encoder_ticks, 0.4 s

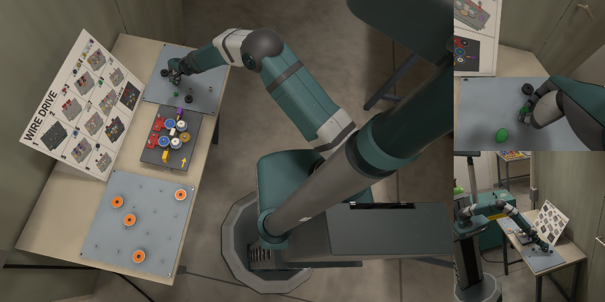R joints -42 63 79 0 19, 554 486 875, -9 18 -98, 89 46 0, 5, tips 15 31 124, 16 59 126, 6 44 69. Torso joints 728. Base. Camera -164 330 1827, 39 -5 -92, -2 -100 5
1565,2767,2942,2046,2260,5,15,31,124,16,59,126,6,44,69,728,0,0,2048

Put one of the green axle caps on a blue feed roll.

1563,2742,2961,2051,2260,0,16,40,123,17,51,124,6,44,66,728,0,0,2048
